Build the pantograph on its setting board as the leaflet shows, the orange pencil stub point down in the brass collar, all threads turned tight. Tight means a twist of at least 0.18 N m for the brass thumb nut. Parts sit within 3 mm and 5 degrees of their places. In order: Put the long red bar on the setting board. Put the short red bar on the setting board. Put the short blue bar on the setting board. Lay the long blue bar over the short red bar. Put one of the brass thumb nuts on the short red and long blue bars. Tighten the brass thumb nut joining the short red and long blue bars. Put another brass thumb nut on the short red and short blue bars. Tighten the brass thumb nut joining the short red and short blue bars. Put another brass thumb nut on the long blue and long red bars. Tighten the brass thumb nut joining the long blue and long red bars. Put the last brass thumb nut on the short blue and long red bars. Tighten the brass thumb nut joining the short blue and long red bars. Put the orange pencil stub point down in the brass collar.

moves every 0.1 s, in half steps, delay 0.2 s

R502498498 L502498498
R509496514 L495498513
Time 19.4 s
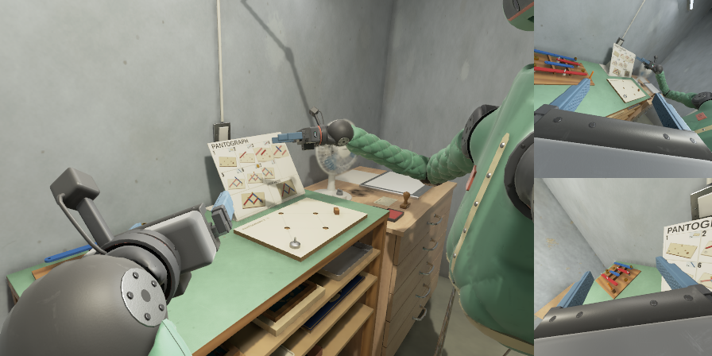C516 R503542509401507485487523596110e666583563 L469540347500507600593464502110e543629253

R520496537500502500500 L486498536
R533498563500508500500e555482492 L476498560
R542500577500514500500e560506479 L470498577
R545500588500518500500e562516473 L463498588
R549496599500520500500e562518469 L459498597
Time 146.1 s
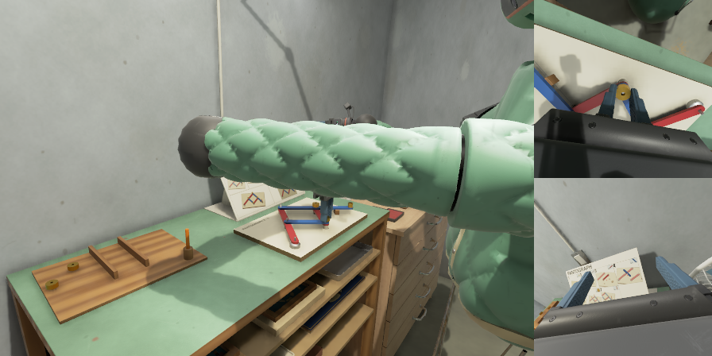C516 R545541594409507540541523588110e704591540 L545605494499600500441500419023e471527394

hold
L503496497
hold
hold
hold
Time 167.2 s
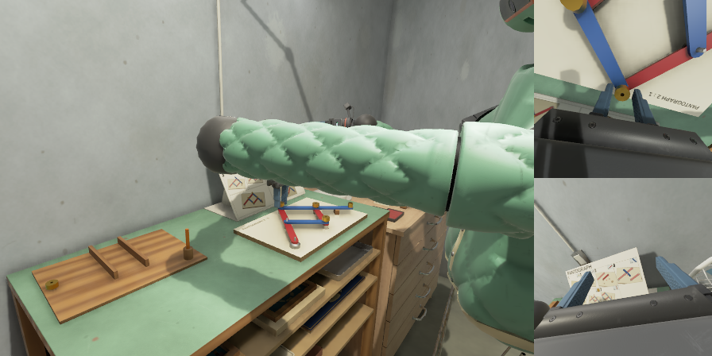C516 R544541594409507540541523588110e704592541 L510605526500600500448500414034e477527405

L500498498500380500500
L500498498500380500500
L502496498500382500500
L501496496500382500500
L501496496500384502500
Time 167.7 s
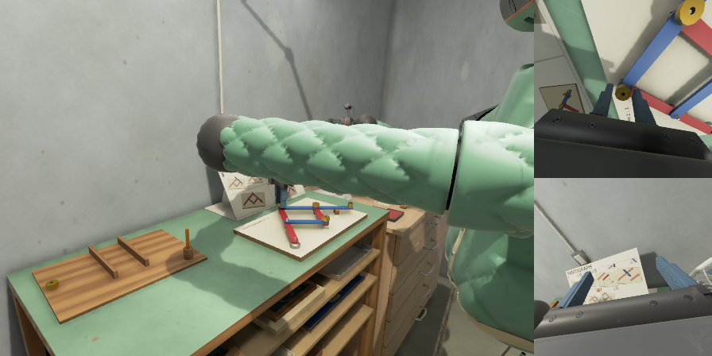C516 R544541594409507540541523588110e704592541 L509605526501600500548499412034e478526405

L501496496500382502500
L502496498500380500500
L500498498502380500500
L501498496500384500500
L501496496500384500500
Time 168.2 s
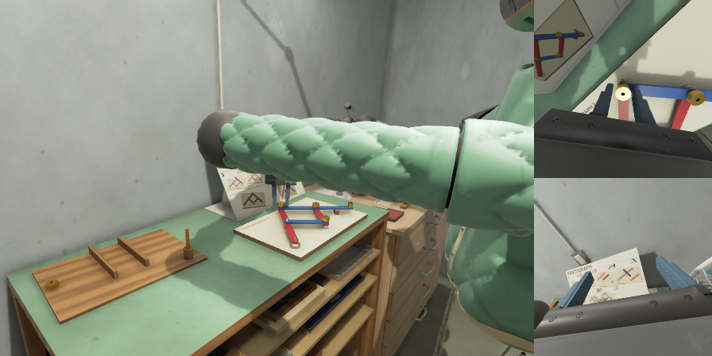C516 R545541594409507540541523588110e704592541 L510605526500600500600500498034e478525405

L502496498500384500500
L502496498500382500500
L500496498500382500500
L501496496500382500500
L501496496500384500500
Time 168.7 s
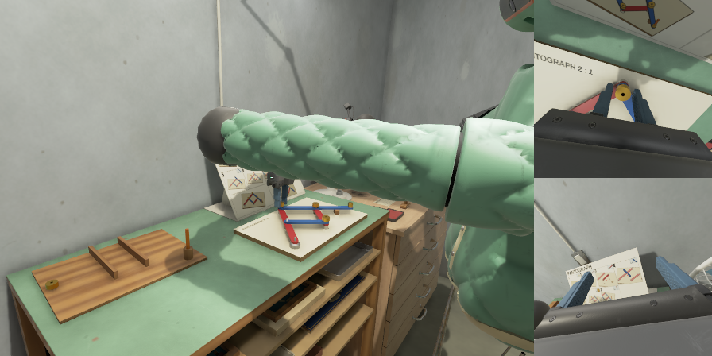C516 R544541594409507540541523588110e704592541 L510605526501600500553500585034e478523405

L501496496500396500466
L500496498500476500500
L502496498500560500500
L502496498500610500500
L501496496500618500500
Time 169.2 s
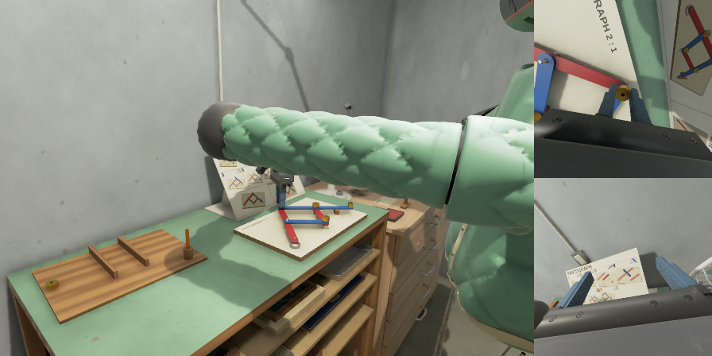C516 R544541594409507540541523588110e704592541 L509605526500600500475500597024e478521405

L501496496500618500500
L501496496502620500500
L501496496502616500500
L501496496500618500500
L501498496500620500500
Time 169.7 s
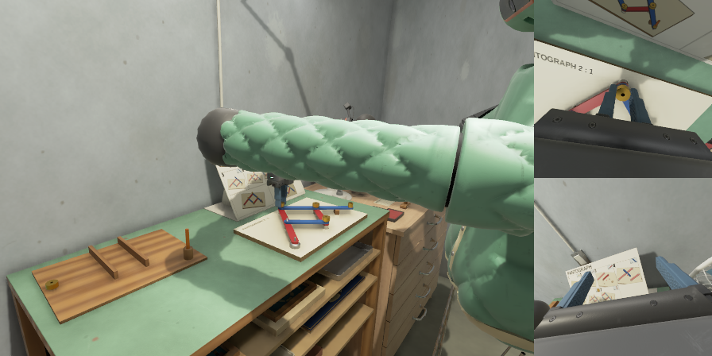C516 R544541594409507540541523588110e704592541 L510605526500600500568500573023e478524405

L501498496500618500500e509508514
L501498496500620500500
L501496496500618500500
L501498496500618500500
L501496496500618500500
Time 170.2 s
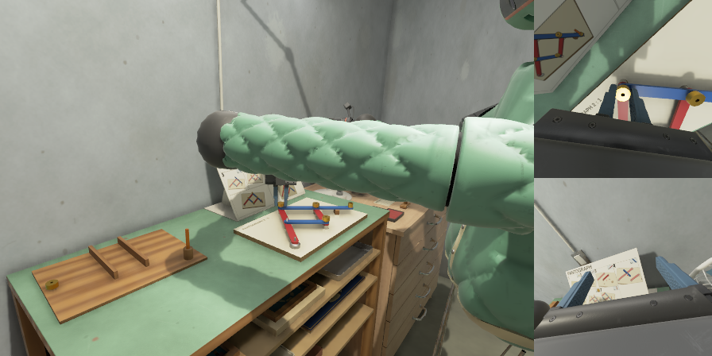C516 R545541594409507540541523588110e704591540 L510605526501600500598499478023e478525405

L499496496500618500500
L499496496500618500500
L499496496500618502500
L498498498500618502500
L498498498500620502500
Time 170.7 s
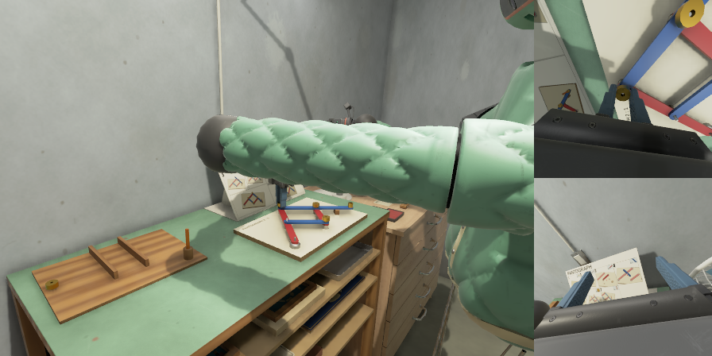C516 R545541594409507540541523588110e704591540 L510605526501600500531499405023e477527405

L498496498500616500500
L498496498500620502500
L500496498500616502500
L500498498500616502500
L500496498500610502500
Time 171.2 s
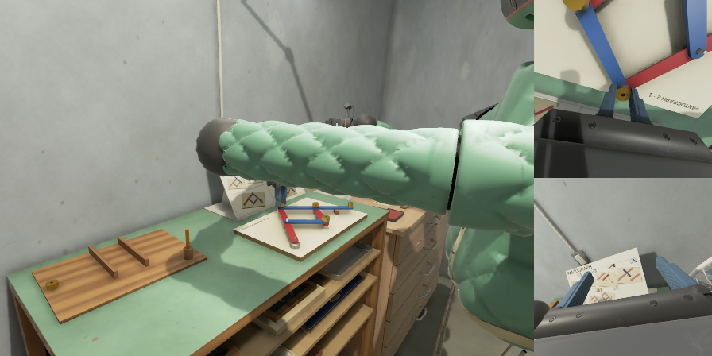C516 R544541594409507540541523588110e704591540 L510605526501600500433500426023e477528404

L500496498500572500500
L500496498500528500500
hold
hold
L500496498500454502511
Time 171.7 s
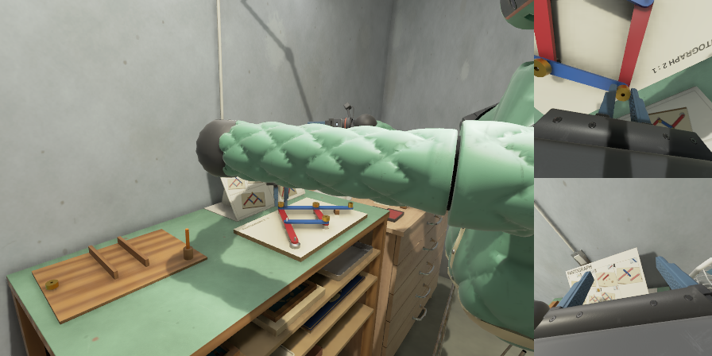C516 R544541594409507540541523588110e704591540 L510605526500600500401500490023e477529404

L500496498500408502500
L500496498500382500500
L501498496500380500500
L501498496500382500500e509502514
L501496496500382500500
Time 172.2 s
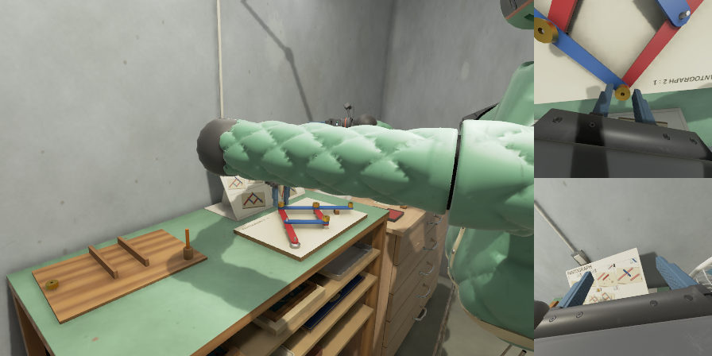C516 R545541594409507540541523588110e704591540 L510605526500600500418500442034e477529405

L502496498500382500500
L503496497500382500500
L503496497500380500500
L501496496502382500500
L500498498502384500500
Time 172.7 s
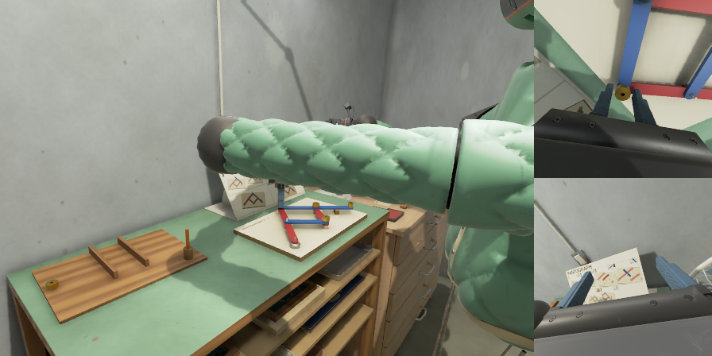C516 R545541594409507540541523588110e704591540 L510605526500600499508499400034e478527405

L500496498500382500500
L502496498500382500500
L502496498500382500500
L501498496500382500500
L501496496500382500500e509498514
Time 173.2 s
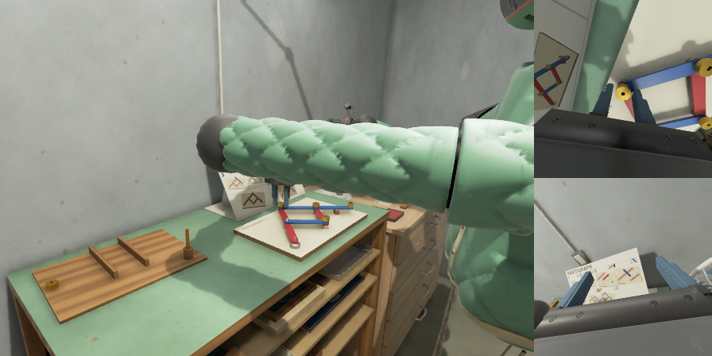C516 R544541594409507540541523588110e704591540 L510605526501600500590499457034e478527405

L501496496500382500500
L500496498500380500500
L501498496500382500500
L500496498500382500500
L502496498500384500500
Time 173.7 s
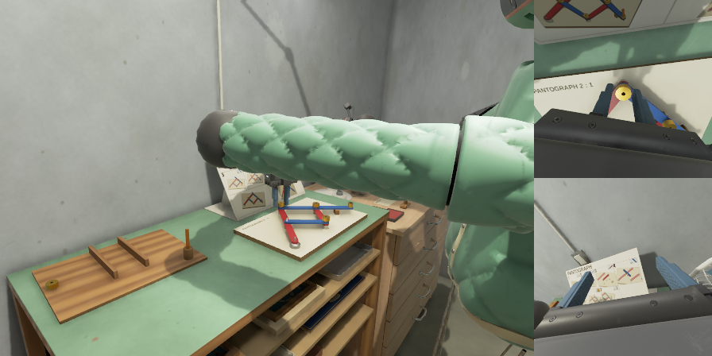C516 R545541594409507540541523588110e704591540 L510605526501600500583499556034e477525405

L502496498500384500500
L503496497500382500500
L501496496500394500466
L501498496500472500500
L500498498500560500500
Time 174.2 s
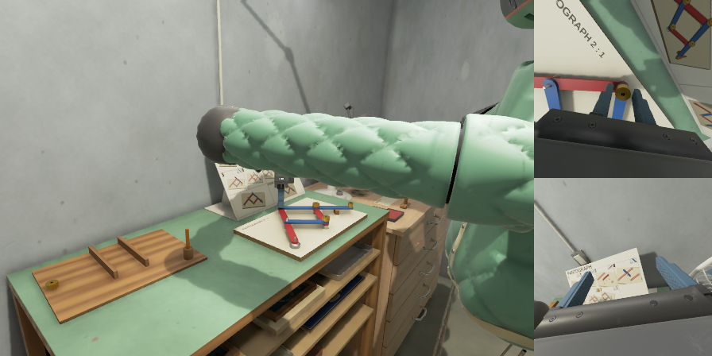C516 R544541594409507540541523588110e704591540 L510605526500600501494499600034e478523405

L501498496500608500500
L501498496500620500500
L501498496500620500500
L500498498500620500500
L500498498500616500500
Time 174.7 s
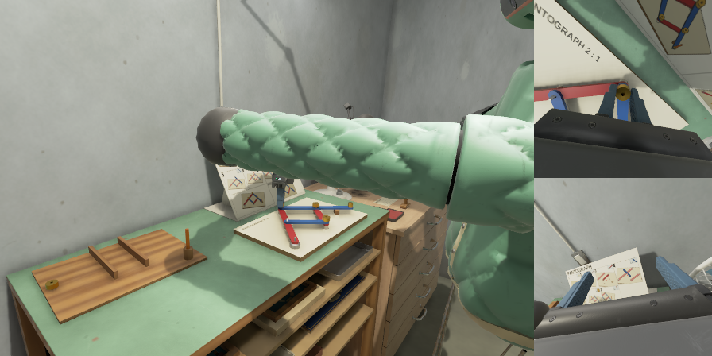C516 R544541594409507540541523588110e704591540 L510605526501600500532499595024e478524405

L500498498502618500500
L501498496502618500500
L501498496502616500500
L501498496500618500500
L501498496500620500500
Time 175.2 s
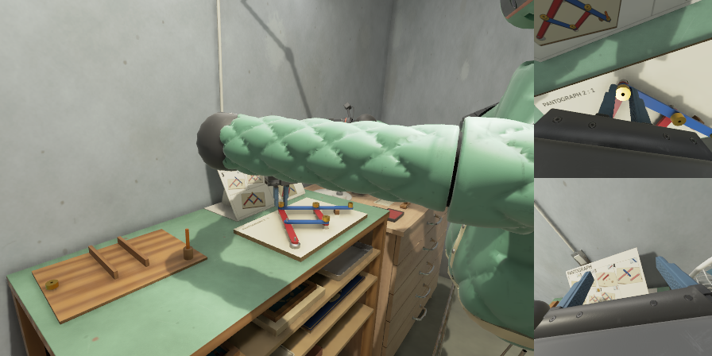C516 R544541594409507540541523588110e704591540 L510605526501600500598499519024e478526405

L501498496500618500500
L501498496500618500500
L501498496500618500500
L501498496500616500500
L501498496500618500500
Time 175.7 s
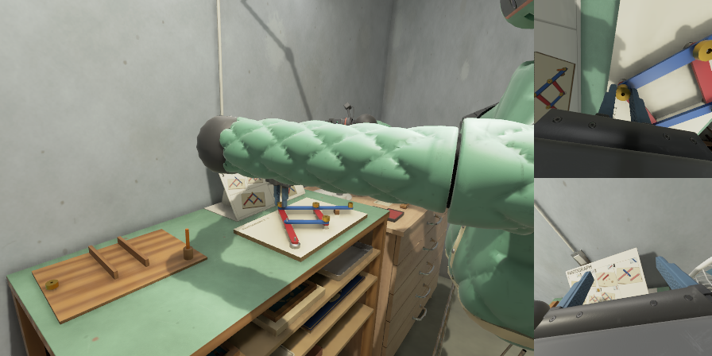C516 R545541594409507540541523588110e704591540 L510605526500600500566499425024e477527405

L501498496500618500500
L501498496500620500500
L501498496500618500500
L501498496500616500500
L501498496500618500500
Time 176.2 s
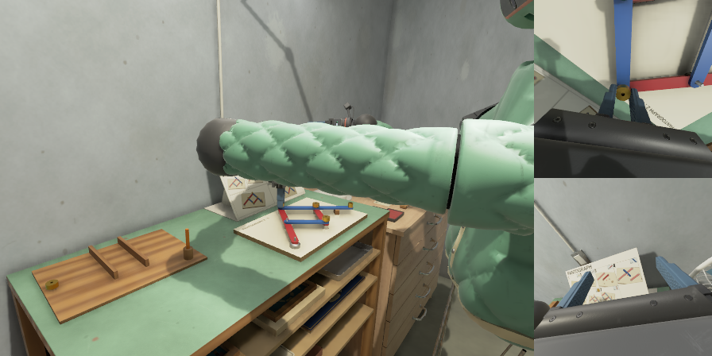C516 R544541594409507540541523588110e704591540 L510605526500600500468500405024e477528405

L501498496500618502500
L500498498500610502500
L500498498500572500500
L500498498500530500500
hold
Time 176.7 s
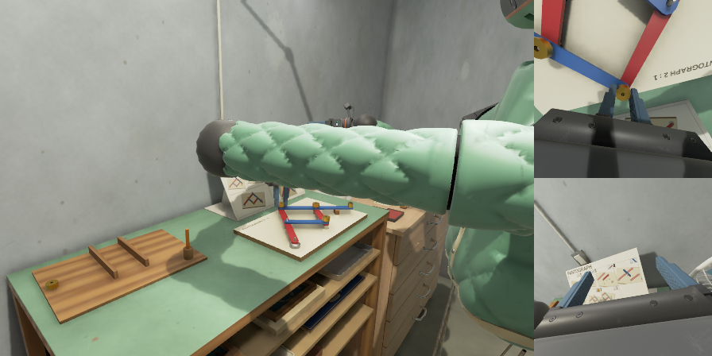C516 R545541594409507540541523588110e704591540 L510605526499600500403499476024e477529404

hold
L501498496500454500511e509498514
L501498496500408500500
L501496496500384500500
L502496498500382500500
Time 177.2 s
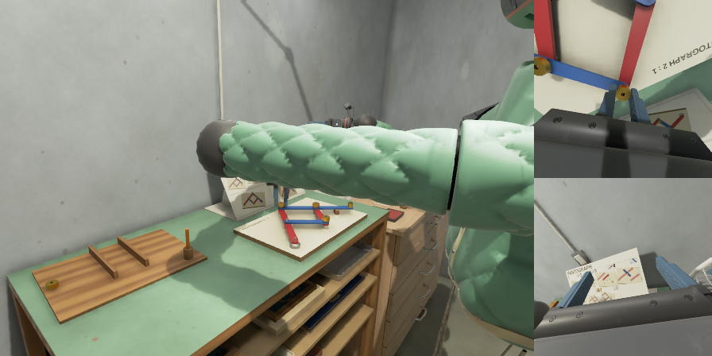C516 R544541594409507540541523588110e704591540 L510605526500600500402500480032e477529404

L502496498500380500500
L502496498500384500500
L501496496500382500500
L501496496500384500500
L501496496500380500500
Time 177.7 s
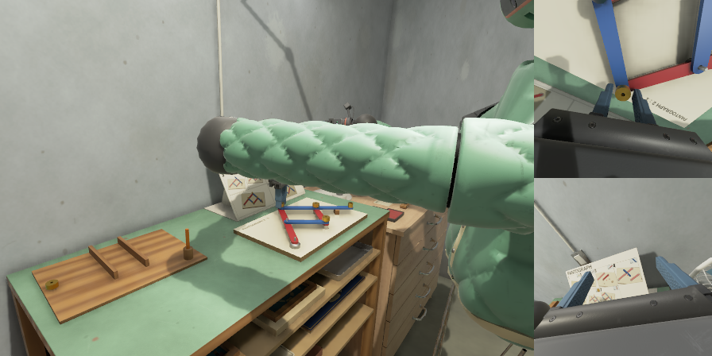C516 R544541594409507540541523588110e704591540 L510605526500600499468499405035e478528405

L502496498500382500500
L502498498500382500500
L503498497500380500500
L501496496500384500500
L501496496500382502500
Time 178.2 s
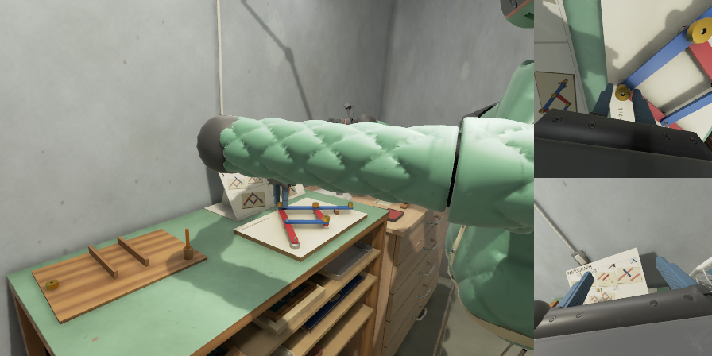C516 R544541594409507540541523588110e704591540 L510605526501600499566499425035e478527405

L500496498500380502500
L500496498502384500500
L500496498502384500500
L501498496500382500500e509494512
L502498498500380500500
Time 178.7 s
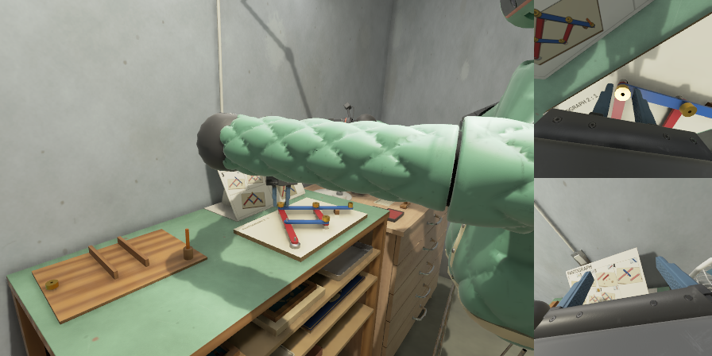C516 R545541594409507540541523588110e704591540 L510605526501600500598499518035e477526405

L500496498500382500500
L501496496500384500500
L501496496500384500500
L501496496500382500500
L500496498500396500466
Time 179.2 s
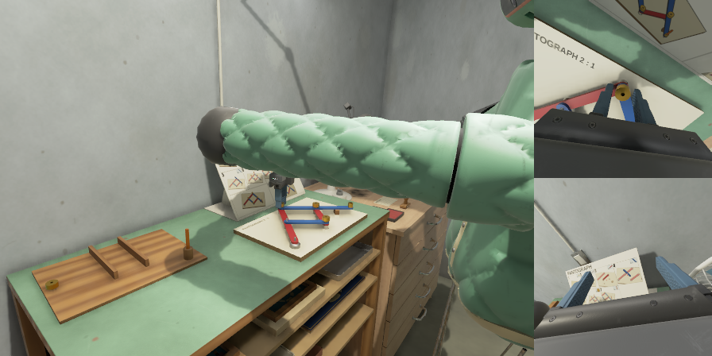C516 R545541594409507540541523588110e704591540 L510605526500600501534499594035e478523405

L500496498500472500500
L502498498500560500500
L501498496500608500500
L501498496500616500500
L501498496500618500500
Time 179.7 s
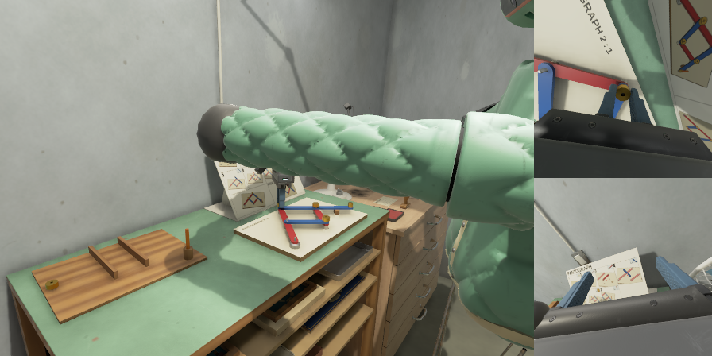C516 R545541594409507540541523588110e704591540 L510605526500600501492499600024e478522405

L503498497500620500500
L503498497500618500500
L501498496500616500500
L501498496500618500500
L501498496500620500500
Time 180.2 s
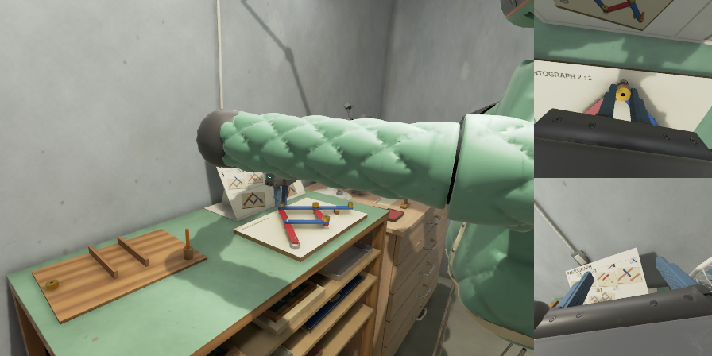C516 R544541594409507540541523588110e704591540 L510605526500600500582500558023e478525405

L501498496500620500500
L501498496500620500500
L501498496500618500500
L501498496500618500500
L501498496500618500500
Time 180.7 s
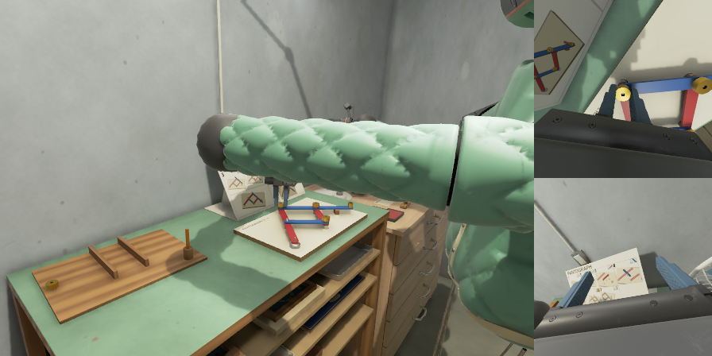C516 R545541594409507540541523588110e704591540 L510605526500600500591499459023e478526405

L501498496500618500500
L501498496500618500500
L500498498500618500500
L500498498500618500500
L500498498500618500500
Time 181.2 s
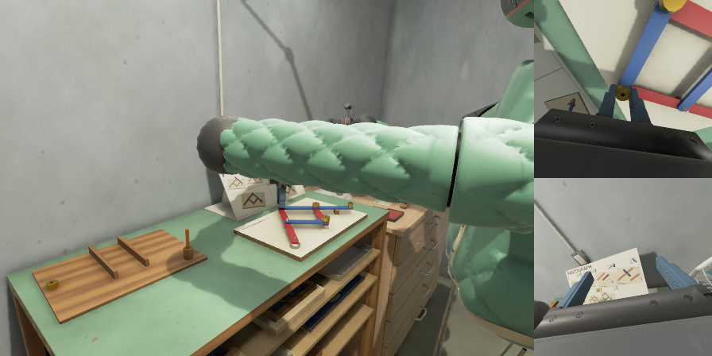C516 R545541594409507540541523588110e704591540 L510605526500600499510499400023e477528405

L500498498500618500500
L500498498500620500500
L500498498500616500500
L500498498500610500500
L501498496500572500500
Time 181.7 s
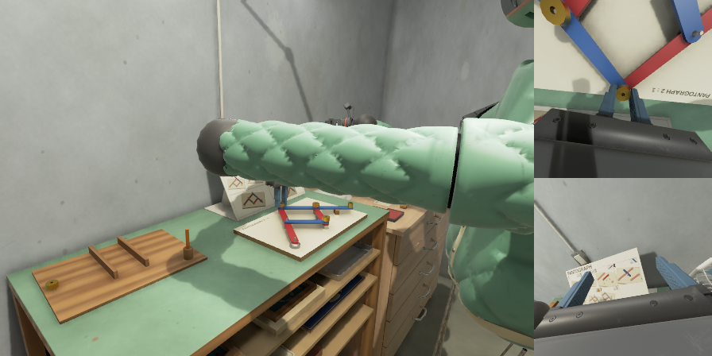C516 R544541594409507540541523588110e704591540 L510606526500600500419500441023e477529405

L501498496500528502500
hold
hold
L500496498500456500511
L501496496500410500500
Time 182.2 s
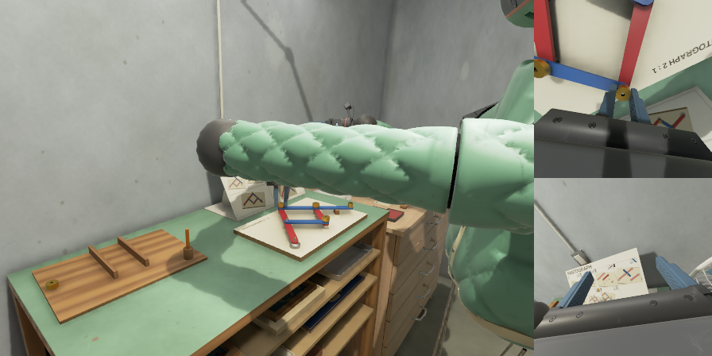C516 R545541594409507540541523588110e704591540 L510606526499600500401499490023e477529405

L501496496500388500500
L503496497500388500500
L502496498500388500500
Re496496507 L502496498500386500500e509502514
L500498498500388500500
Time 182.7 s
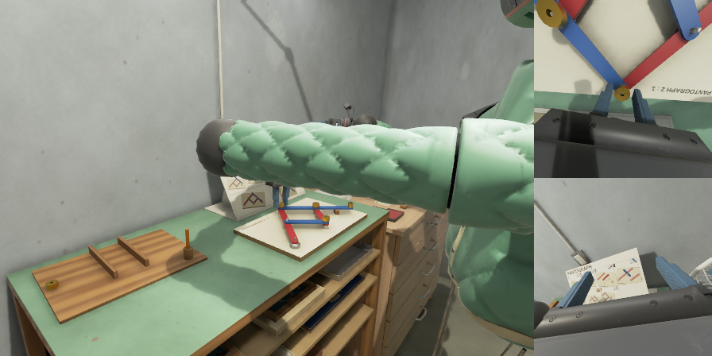C516 R544541594409507540541523588110e704591540 L510606526500600500430499429034e477529405

L500496498502388500500
L501496496502388500500
L501496496502386500500
L501498496500388498500
L502496498500386500500
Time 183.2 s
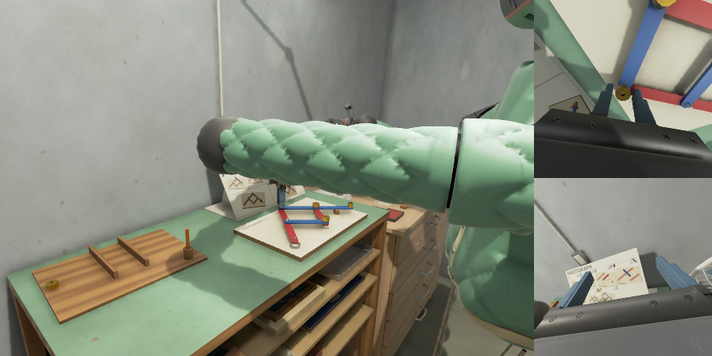C516 R544541594409507540541523588110e704591540 L510605526500600500523500403034e477528405

L502496498500388500500
L502496498502386500500
L501498496502386500500e507498514
L501496496500398500466
L500496498500470500500
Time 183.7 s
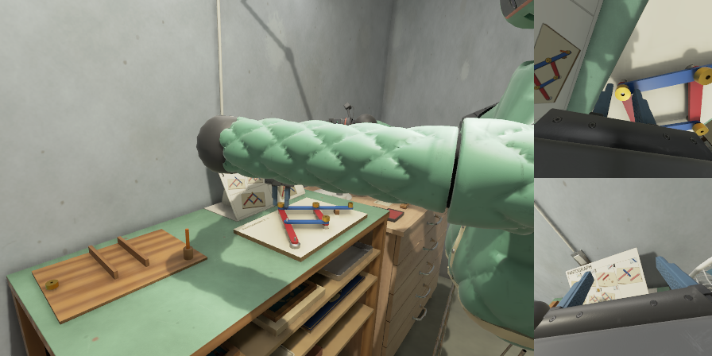C516 R545541594409507540541523588110e704591540 L510606526500600500594500466034e477527405

L500496498500542500500
L500498498500584500500
L501498496500596500500
L501496496502594500500
L501496496502592500500
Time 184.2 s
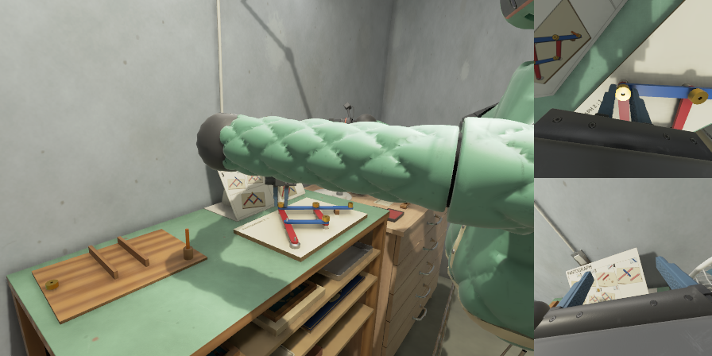C516 R544541594409507540541523588110e704591540 L510606526501600500597499476025e478526405

L500496498500594500500
L500498498500594500500
L503498497502586500500
L503496497502580500500
L501496496502578500500
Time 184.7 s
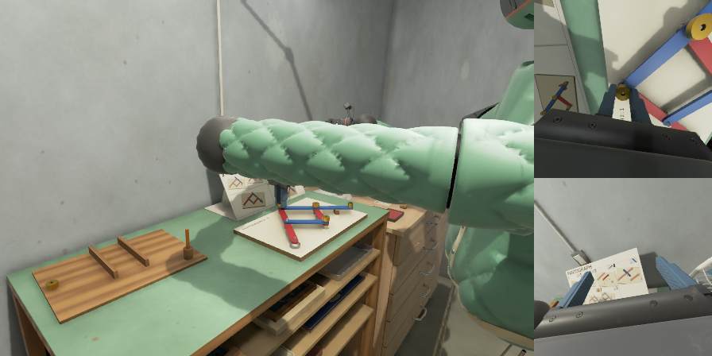C516 R544541594409507540541523588110e704591540 L510606526501600500547499412025e477528405

L500496498502576500500
L500496498500576500500
L500496498500574500500
L501496496500494500500
hold
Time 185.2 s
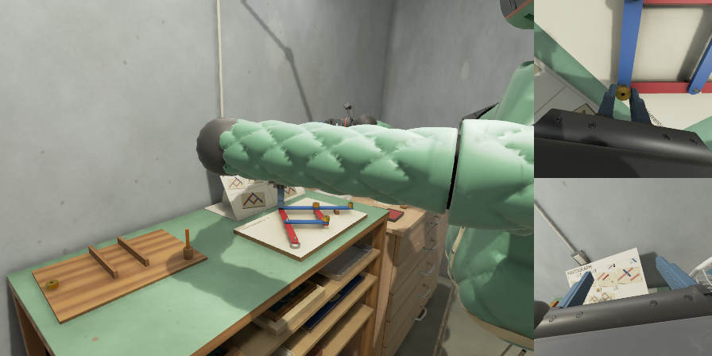C516 R545541594409507540541523588110e704591540 L510606526501600500482500402025e477528405

hold
hold
hold
L501496496500546500500
L501496496500592500500
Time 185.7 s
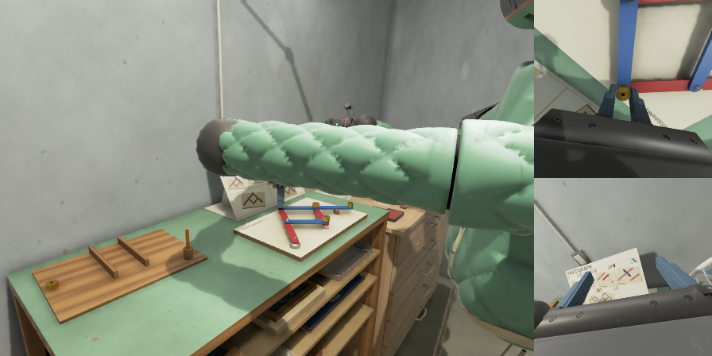C516 R544541594409507540541523588110e704591540 L510606526501600500484500401024e477528405

L501496496500618500500
L501496496500612500500
L501496496500578500500
hold
hold
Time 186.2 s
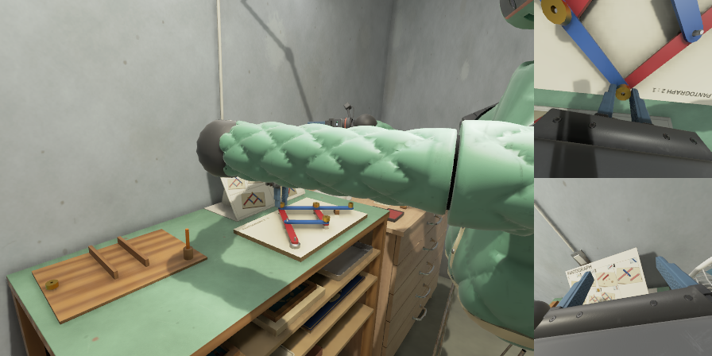C516 R545541594409507540541523588110e704591540 L510606526501600499420500440024e477529405

hold
L501496496500502502517
hold
hold
hold
hold
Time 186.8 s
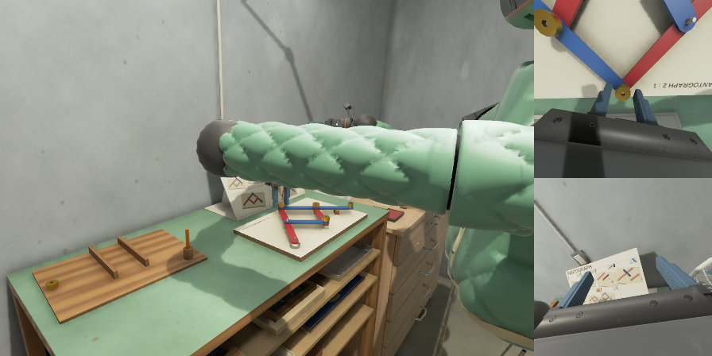C516 R544541594409507540541523588110e704591540 L510605526500600499417500445040e477529405

L500498498
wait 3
L497474493
L489452487500498500504
L461446464500492500500
L435458442500484498500
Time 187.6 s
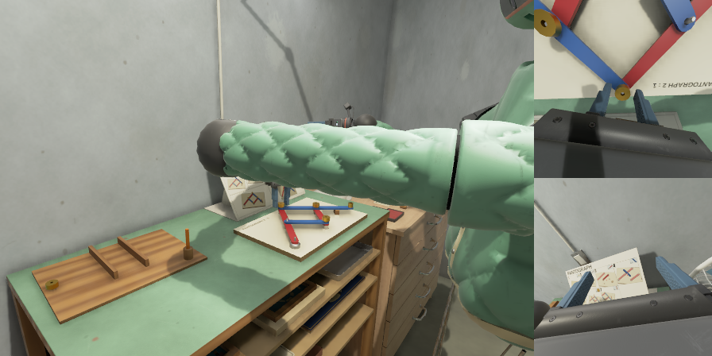C516 R544541594409507540541523588110e704591540 L509604526500600499416499445040e477528404

L414468427502466498500
L412480426500452500500
L412488426500440500500
L410492426500434500500
L411492424500432500500
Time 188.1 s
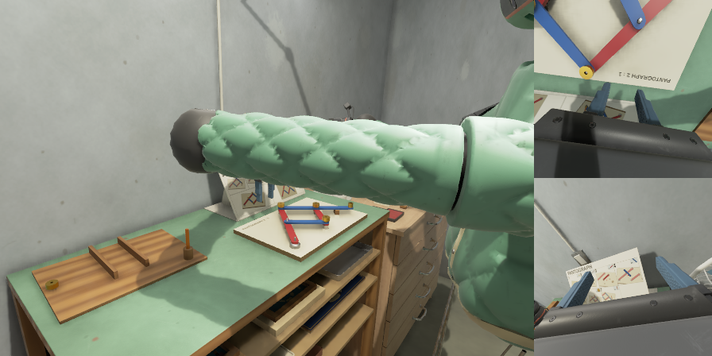C516 R544541594409507540541523588110e704591540 L493595512500600500430500428044e468523389

L413494425500432500500e477496437
L409494424500430500500e480494436
L411492424500432500500
L411492424500432500500
L413494425500432500500
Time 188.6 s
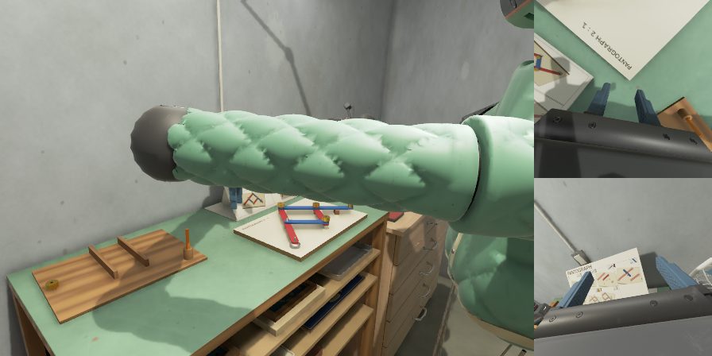C516 R544541594409507540541523588110e705591540 L470594494501600500483500401044e461520368

L413496425498432500500
L411494424498432500500
L410492426500432502500
L409494424500432502500
L411494424500432502500e496500454
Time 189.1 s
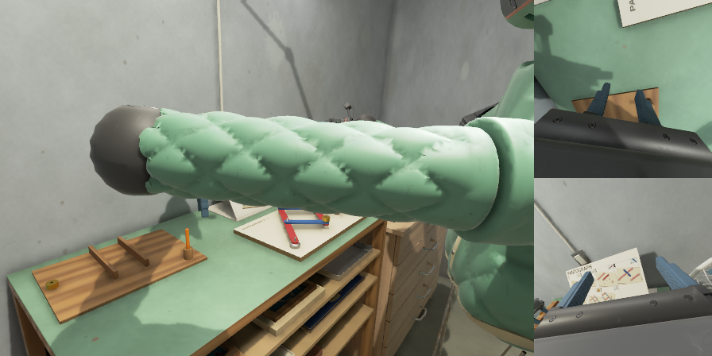C516 R544541594409507540541523588110e705591540 L446593475501600500543500410044e457520350

L413494425500432500500e497500460
L409492424500430500500e499500461
L411494424500432500500e498504471
L411494424500432502500e500502471
L412492426500432502500
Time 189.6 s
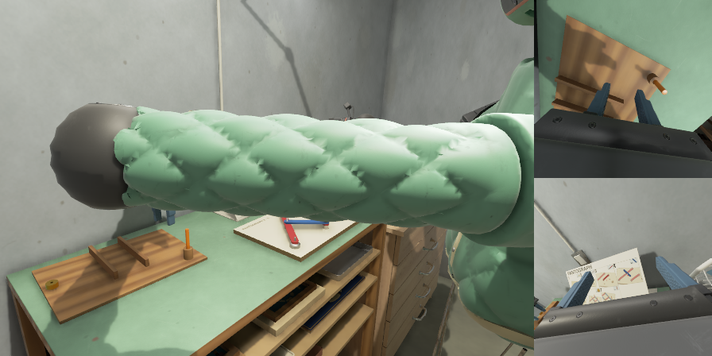C516 R544541594409507540541523588110e705590540 L423592457501600500587500451044e455518335

L409494424500430502500
L409492422500432500500
L413494425500434500500
L411496424500434502500
L411500424500440502500
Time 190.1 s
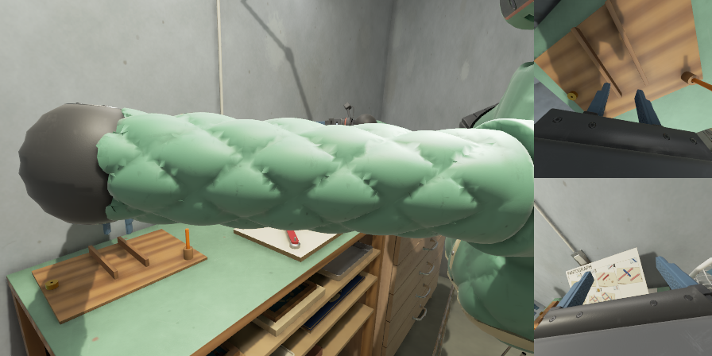C516 R544541594409507540541523588110e705591540 L399591438500600500599500510044e455518325

L412506426500450502500
L419520432500466500500
L431532441500482500500
L458538462
L484534482500498502500
